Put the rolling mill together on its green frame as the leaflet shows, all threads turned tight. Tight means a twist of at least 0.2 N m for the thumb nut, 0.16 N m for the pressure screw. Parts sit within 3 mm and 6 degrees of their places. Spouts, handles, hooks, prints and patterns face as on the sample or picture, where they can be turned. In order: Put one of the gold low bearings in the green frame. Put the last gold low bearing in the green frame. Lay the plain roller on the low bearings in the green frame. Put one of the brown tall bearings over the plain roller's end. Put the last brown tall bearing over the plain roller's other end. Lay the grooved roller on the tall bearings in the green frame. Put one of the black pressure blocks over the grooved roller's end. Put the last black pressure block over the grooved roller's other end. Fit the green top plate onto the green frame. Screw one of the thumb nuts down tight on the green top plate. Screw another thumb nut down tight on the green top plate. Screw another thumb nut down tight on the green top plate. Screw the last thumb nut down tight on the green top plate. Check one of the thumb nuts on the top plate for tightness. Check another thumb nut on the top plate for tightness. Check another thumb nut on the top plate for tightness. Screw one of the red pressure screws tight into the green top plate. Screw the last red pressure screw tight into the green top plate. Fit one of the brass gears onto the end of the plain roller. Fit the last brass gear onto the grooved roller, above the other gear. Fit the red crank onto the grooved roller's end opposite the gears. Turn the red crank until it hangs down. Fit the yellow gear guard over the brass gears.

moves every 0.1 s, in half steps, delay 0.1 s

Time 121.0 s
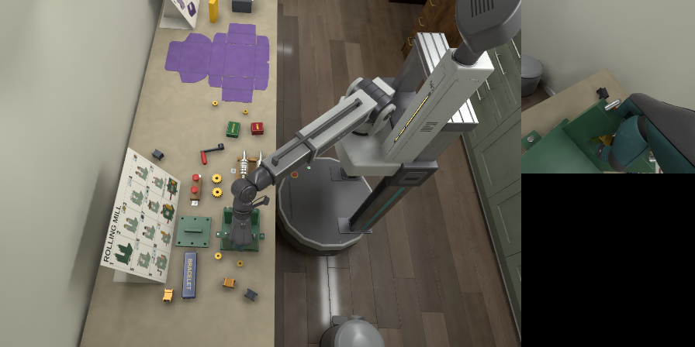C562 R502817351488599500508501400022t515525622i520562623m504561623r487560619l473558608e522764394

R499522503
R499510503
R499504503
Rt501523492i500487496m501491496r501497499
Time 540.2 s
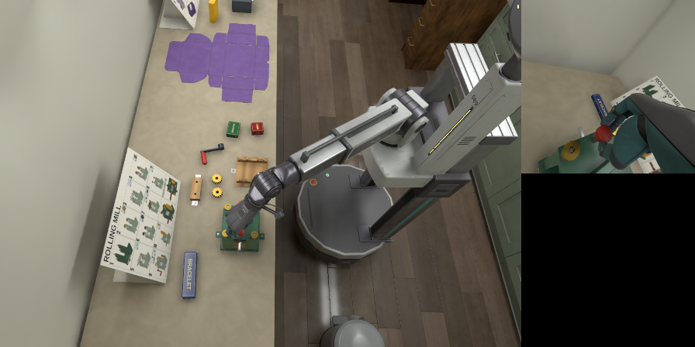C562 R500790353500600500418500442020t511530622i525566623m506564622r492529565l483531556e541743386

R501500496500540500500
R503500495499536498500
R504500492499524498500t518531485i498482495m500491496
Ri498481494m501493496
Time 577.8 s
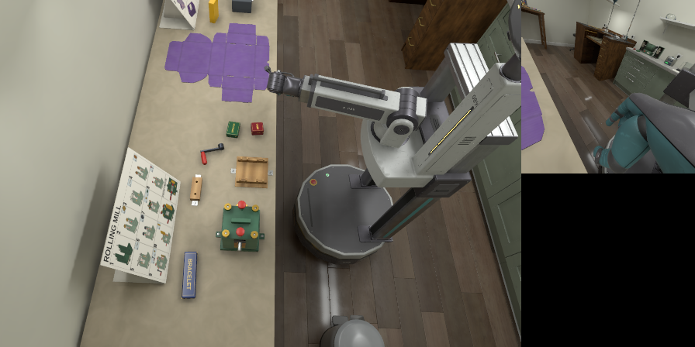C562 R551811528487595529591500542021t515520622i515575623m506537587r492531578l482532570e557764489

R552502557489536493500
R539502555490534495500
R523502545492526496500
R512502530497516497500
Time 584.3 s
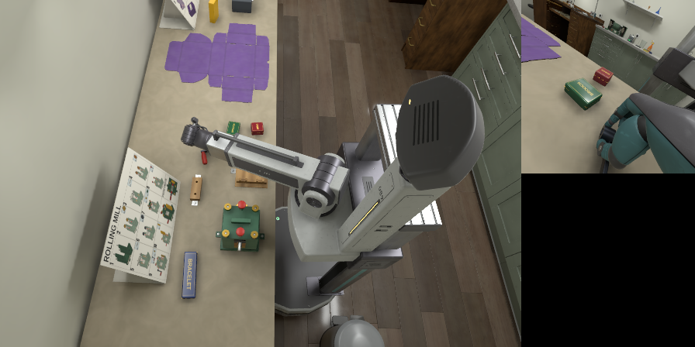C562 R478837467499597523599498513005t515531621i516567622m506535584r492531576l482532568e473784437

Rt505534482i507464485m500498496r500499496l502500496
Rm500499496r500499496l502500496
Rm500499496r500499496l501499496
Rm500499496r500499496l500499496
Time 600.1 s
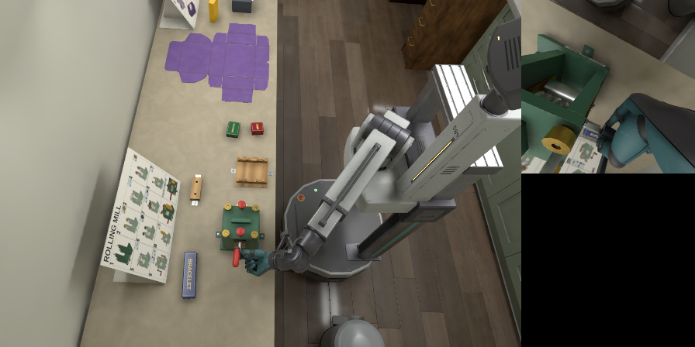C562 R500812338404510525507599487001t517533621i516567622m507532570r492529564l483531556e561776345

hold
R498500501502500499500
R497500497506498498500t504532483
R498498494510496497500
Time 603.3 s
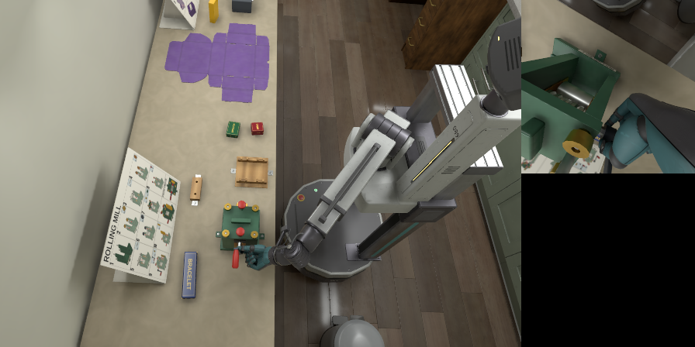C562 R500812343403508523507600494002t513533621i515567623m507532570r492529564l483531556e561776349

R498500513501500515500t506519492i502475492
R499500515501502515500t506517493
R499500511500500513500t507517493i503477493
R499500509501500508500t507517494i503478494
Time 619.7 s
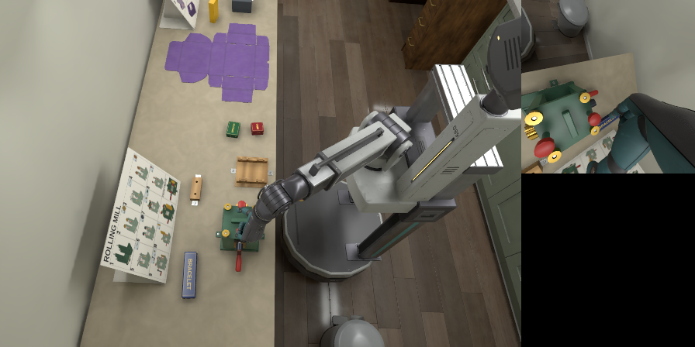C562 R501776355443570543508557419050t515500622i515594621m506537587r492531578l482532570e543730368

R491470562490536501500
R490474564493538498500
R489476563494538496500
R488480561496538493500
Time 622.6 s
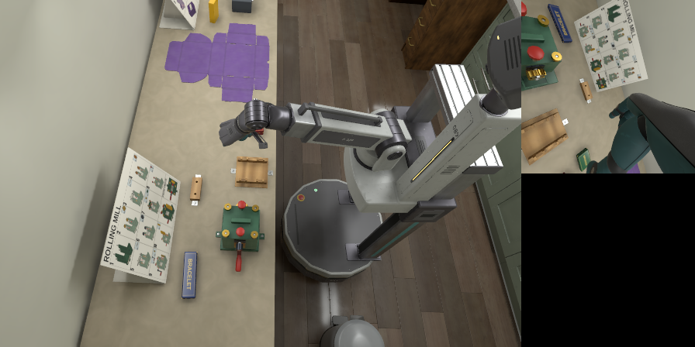C562 R496761428521587544407532481050t515500622i515594621m506537587r492531578l482532570e532717418

R492500566495538510500
R493502568495538510500
R493502568495536510500
R493502568495536510500
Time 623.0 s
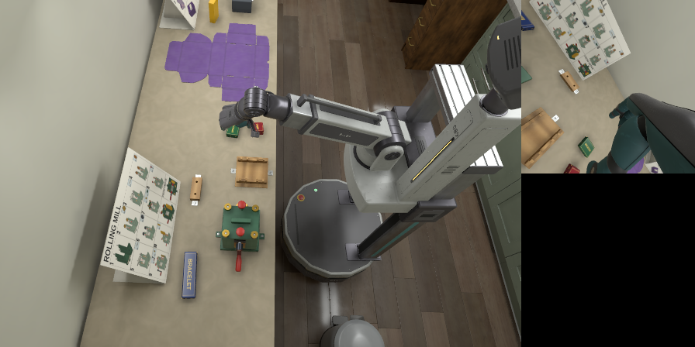C562 R495761441525591534403524506050t515500622i515594621m506537587r492531578l482532570e532717428

R493502568495536510500
R493504568495536510500
R493506568495536510500
R493506570497538511500
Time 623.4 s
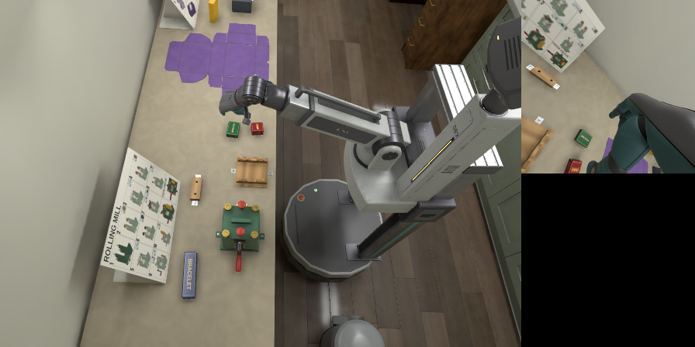C562 R494761455526594523407518531050t515500622i515594621m506537587r492531578l482532570e531718438

R493506570497538511500
R493508570497536511500
R493510570497536511500
R496510571497536511500
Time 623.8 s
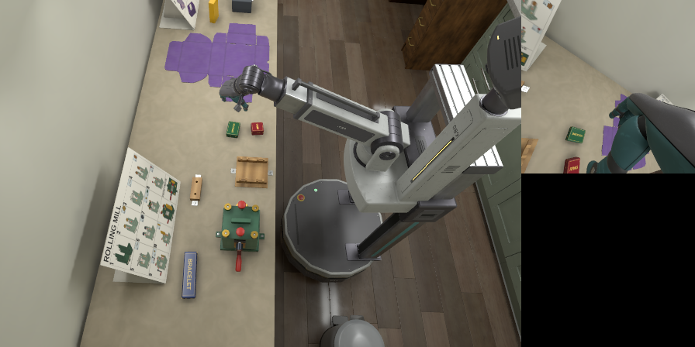C562 R493763469523597513417512555050t515500622i515594621m506537587r492531578l482532570e529720447

R496510571497536511500
R494512571497536511500
R494514571497538511500
R494516571497538511500
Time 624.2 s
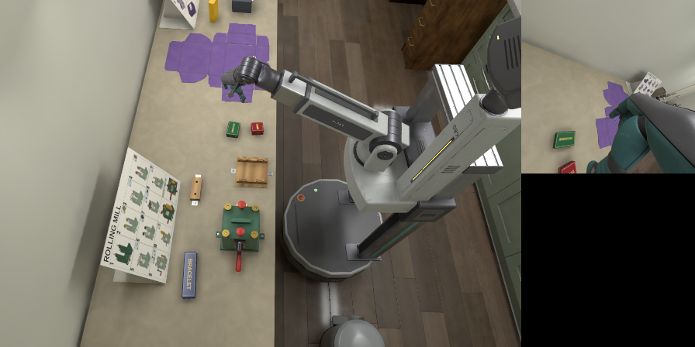C562 R492765484517598505434507575050t515500622i515594621m506537587r492531578l482532570e527722458

R495516573499536511500
R495518573499536511500
R495520573500536513500
R495522573500536513500
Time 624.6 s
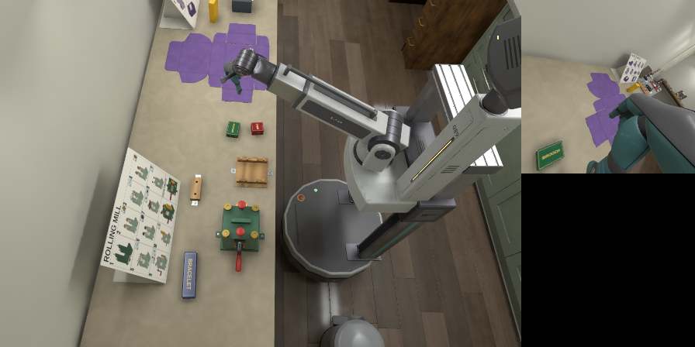C562 R491769499509600500456504590050t515500622i515594621m506537587r492531578l482532570e524725468

R495524573500538513500
R495528573500538513500
R495530573502536512500
R495534575502536512500
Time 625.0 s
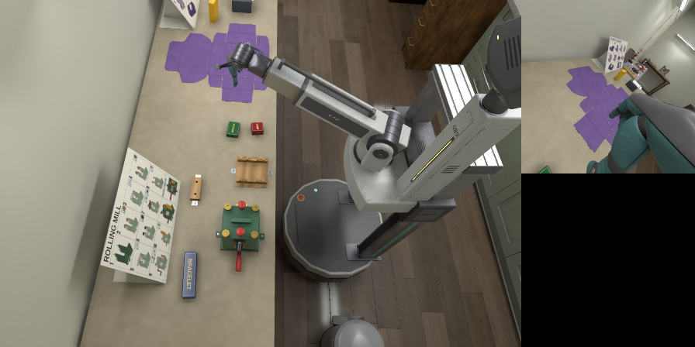C562 R490774515499600498482502598050t515500622i515594621m506537587r492531578l482532570e521730479

R495540573502536512500
R496546571502538512500
R496552564504536511500
R496556558503532510500
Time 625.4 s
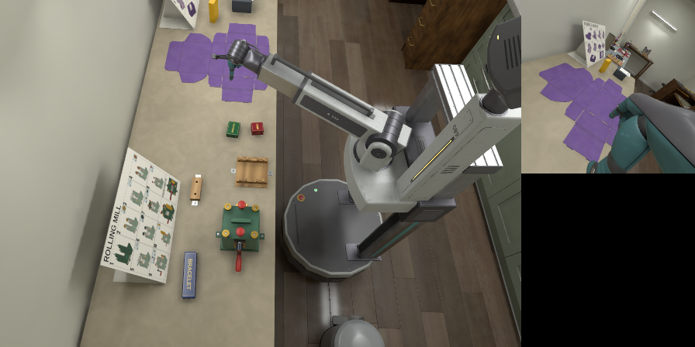C562 R489782531490600500509501600050t515500622i515594621m506537587r492531578l482532570e517737491

R495548542502526508500
R497536524501518504500
R499520509501508502500
hold
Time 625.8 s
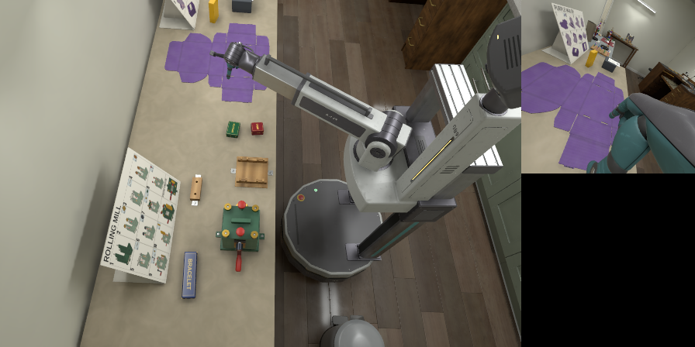C562 R489792540485599504528500596050t515500622i515594621m506537587r492531578l482532570e513746498

hold
hold
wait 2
R497500497
hold
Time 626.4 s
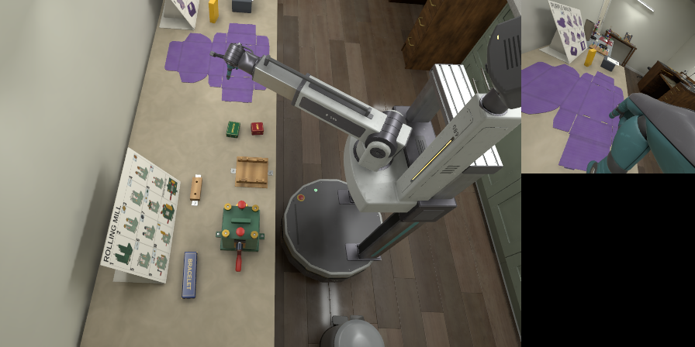C562 R489793540484599505529500596050t515500622i515594621m506537587r492531578l482532570e513747498

R499500498
hold
hold
B500498500
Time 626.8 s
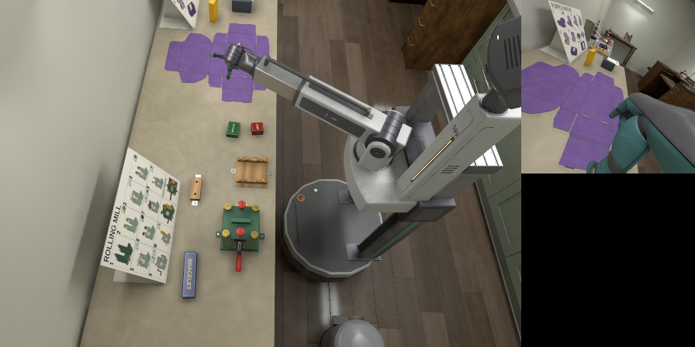C562 R489793540484599505529500596050t515500622i515594621m506537587r492531578l482532570e514747498

B501493500
B503486500
B504477500
B505469500
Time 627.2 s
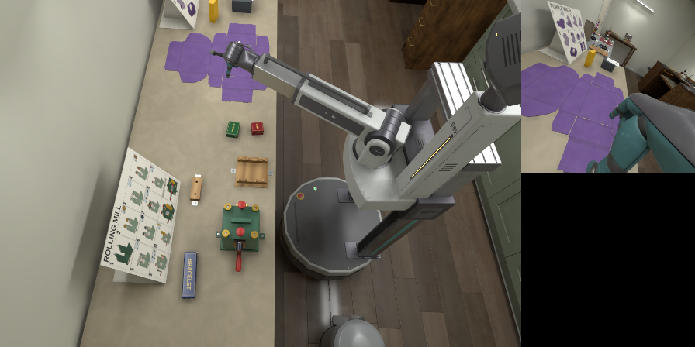C562 R488793544484599505529500596050t515500622i515594621m506537587r492531578l482532570e513747501

R497502505 B506462500
B507456500
B509450500
B510444500
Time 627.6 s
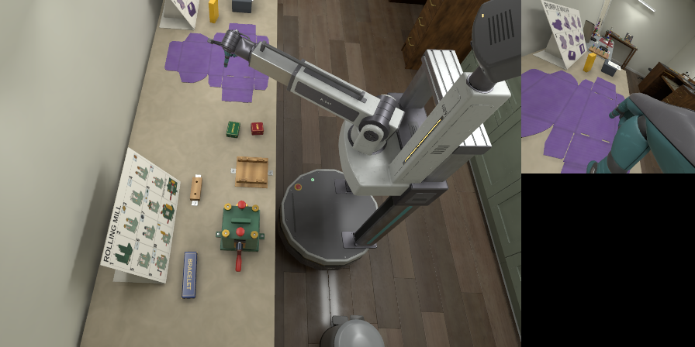C562 R485793561484599505529500596050t515500622i515594621m506537587r492531578l482532570e510747516

B510440500
B510435500
B511432500
B512430500
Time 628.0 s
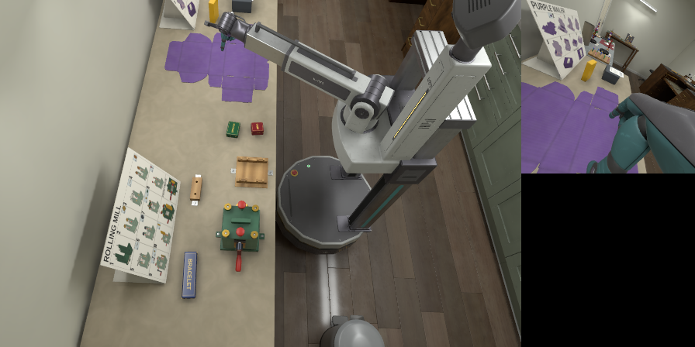C562 R480793587484599505529500596050t515500622i515594621m506537587r492531578l482532570e505747541

B512428500
B512428500
B512428500
B512430500
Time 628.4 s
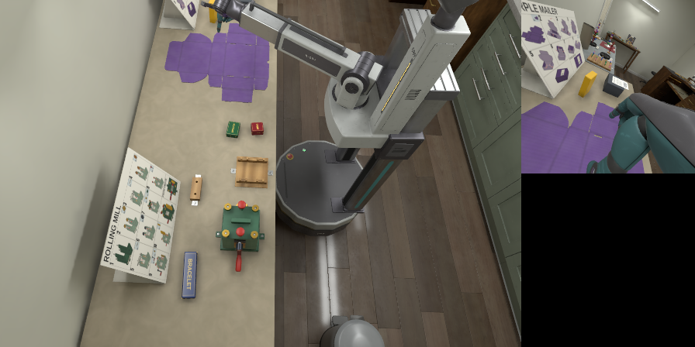C562 R475793618484599504529500596050t515500622i515594621m506537587r492531578l482532570e500747571

B512432500
B511435500
B510438500
B510443500
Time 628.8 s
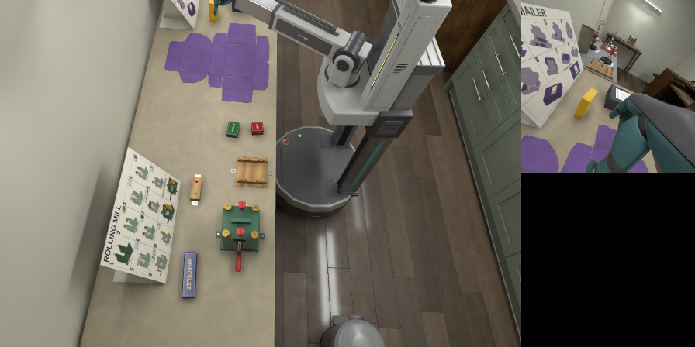C562 R469793646485599504529500596050t515500622i515594621m506537587r492531578l482532570e494747600

B509448500
B508455500
B506462500
B505468500
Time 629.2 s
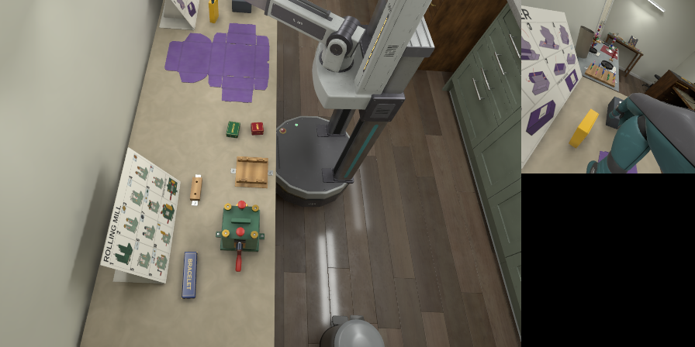C562 R465793667485599504529500596050t515500622i515594621m506537587r492531578l482532570e490747623

B504475500
B503483500
B501492500
hold
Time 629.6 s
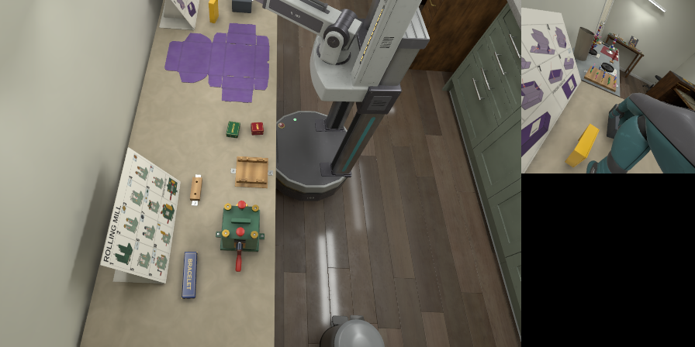C562 R463793677485599504529500596050t515500622i515594621m506537587r492531578l482532570e488747634

hold
hold
hold
R497514509
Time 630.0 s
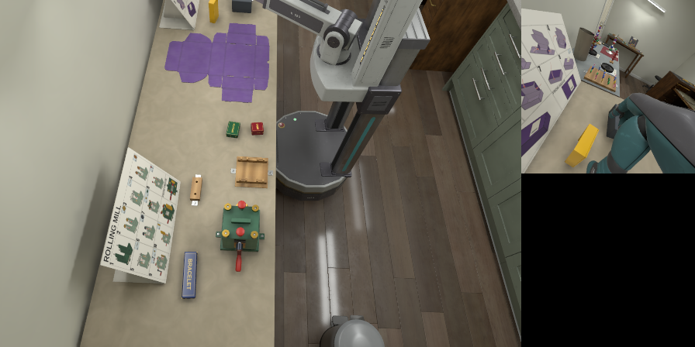C562 R464793676484599505529500596050t515500622i515594621m506537587r492531578l482532570e488747634

R495528516
R495536518502500499500
R496536514
R496522508
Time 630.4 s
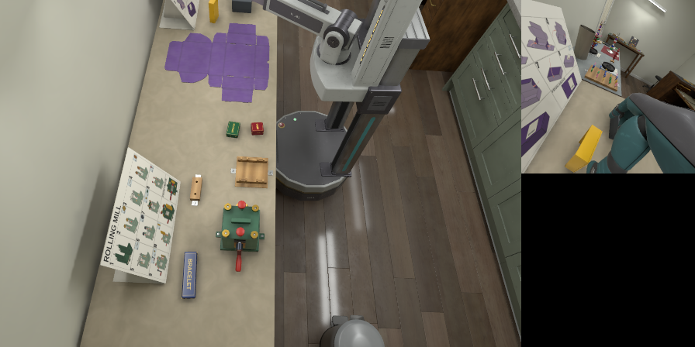C562 R463799679485599505529500596050t515500622i515594621m506537587r492531578l482532570e488751636

R497508503
hold
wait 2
R499506496500502500500
R496516495
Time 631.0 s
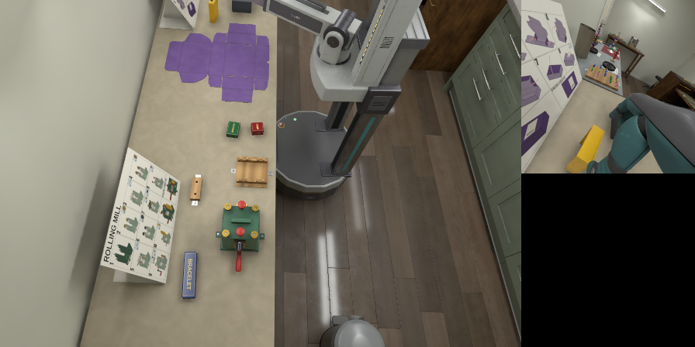C562 R463801680485599505529499596050t515500622i515594621m506537587r492531578l482532570e487753637

R494528496499502498500
R494536496t500502500i500498501
R495538497i500499500
R496534499t500507500i500494501m500499499r500500498l500500499
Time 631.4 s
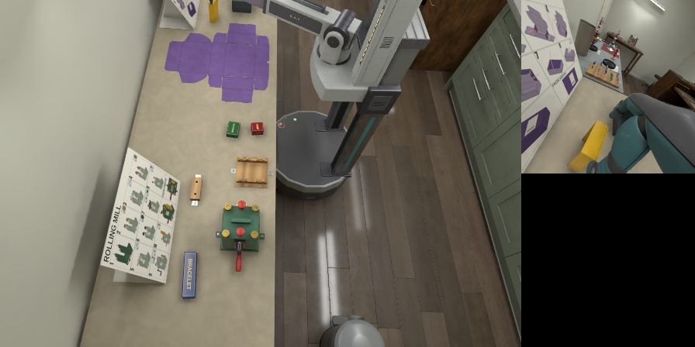C562 R462806679486599505530499595050t515500622i515594621m506537587r492531578l482532570e486758636

R496524501t500501500i500499500m500499500r500500499l500500501
R498514501l500500501
Rt500506500i500494501m500500499r500500499l501500499
R499502498t500501500i500499501m500501500r499500500l501500500
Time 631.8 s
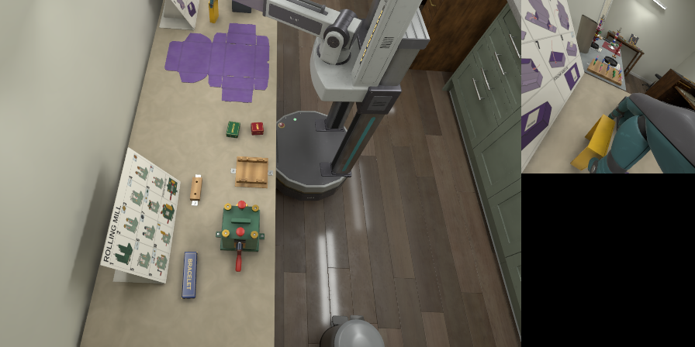C562 R462811679486599505530499595045t515503622i515591622m506536587r492531578l482532570e486762636

Rt500499500i500489501
Rt500501500i500495501
Rt500503500i500499500
Rt500502500i500503500
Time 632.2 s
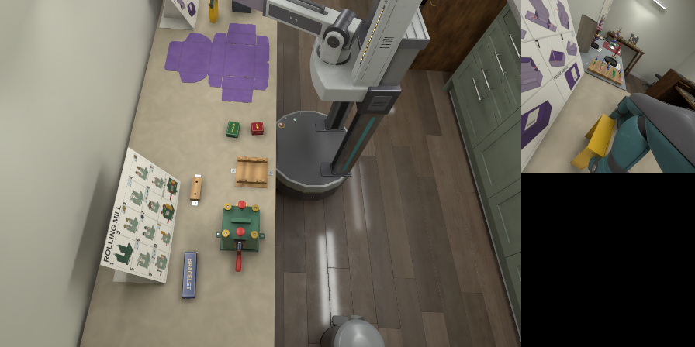C562 R462812679485599505530499595040t515505622i515583623m506537586r491531578l482532570e486762636

Rt500504500i500490501m500499499r501500499
Rt501510500i501480500m500498496r501499496l501500497
R498498501t501518498i501478499l502499496
R498492501t501521498i501483499m500498496r500499496
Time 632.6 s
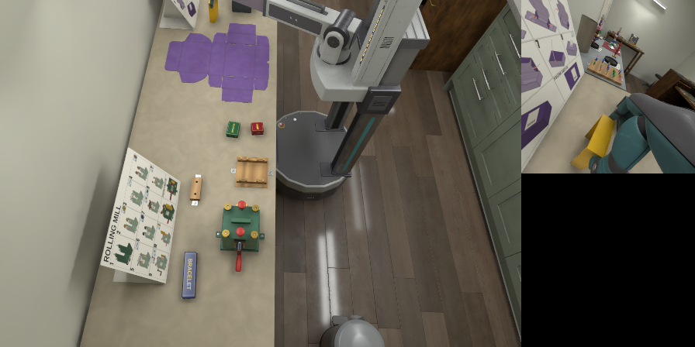C562 R462811679485599505530499595038t515505622i515581623m506536585r492531577l482532569e486762636

R498484501t501522498m500498496r500499496l502500496
R499476498t501520498m500498496r500499496l501499496
R499476498m500499496r500499496l501499496
R500484500t502518498i502483499m500499496r500499496l501499496
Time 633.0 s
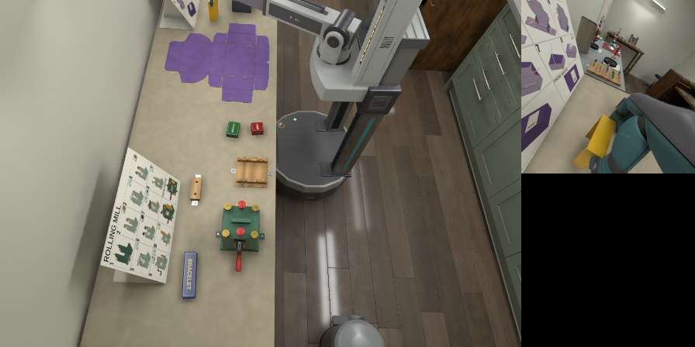C562 R462809679485599505530499595035t514507623i515581623m506533580r492530573l483531564e486760636

R498492501m500499496r500499496
Rm500499496r500499496l501500498
Rt501518498m500499496r500499496l500501498
R499498498
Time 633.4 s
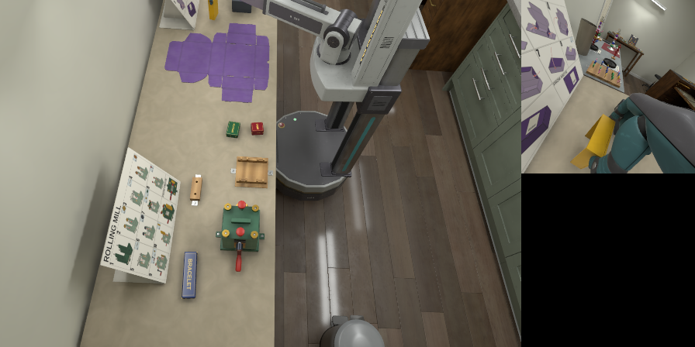C562 R462806679486599505530499595035t515507623i515581623m507532575r492528568l484530560e486758636

R502492487500498500500m500500497r500500497l500501499
R505484469500494500500
R508476442500488500500
R512472420500484500500m500501499r500501498
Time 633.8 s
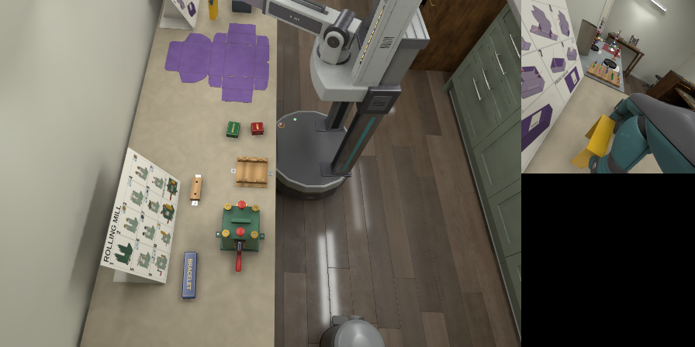C562 R462805676485599505528499596035t515507623i515581623m507532571r492528566l483531557e487757634

R515474405500482500500
R516478396498480501500
R517480391497480499500
R516484389499480498500
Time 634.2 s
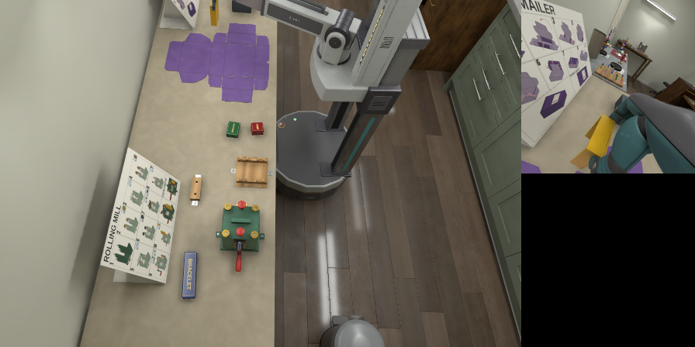C562 R465799657484599503516499599035t515507623i515581623m507533570r493529565l483531557e495752617

R515486392500480500500
R515486392498480501500
R509486392497480499500
R502488392497480499500
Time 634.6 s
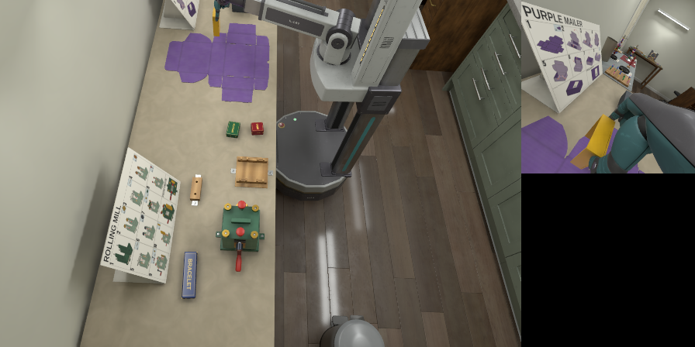C562 R469796634484599501501499600035t515507623i515581623m507533570r493529565l483531557e504750598

R490488392498480501500
R481488392498480501500
R477490392499480498500
R477490392499480498500
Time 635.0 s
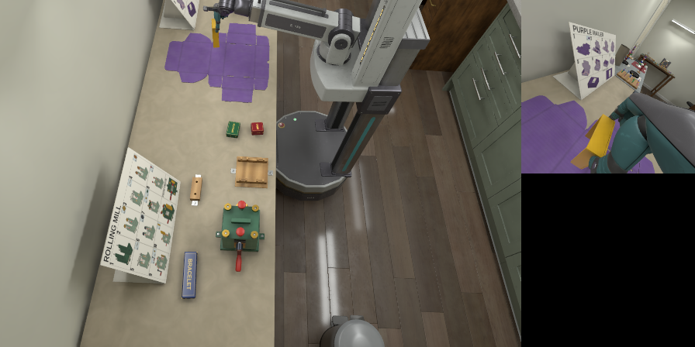C562 R467793611484599499487499599035t515507623i515581623m507533570r493529565l483531557e507748581

R481490392498480501500
R485490391498482501500
R491490389497482499500
R495492390497482499500
